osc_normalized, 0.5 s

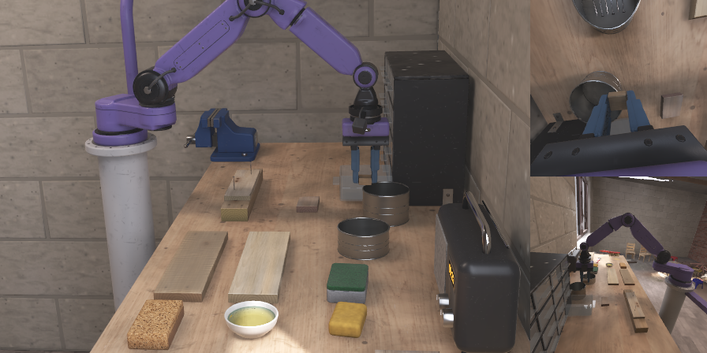R 564 -107 104, 0 0 -100, -100 -3 0, 29. Camera 528 -1552 565, -12 95 -30, 99 11 -4

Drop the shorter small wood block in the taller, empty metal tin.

[0.245, 0.095, -0.018, 0.000, 0.000, 0.000, 0.44]
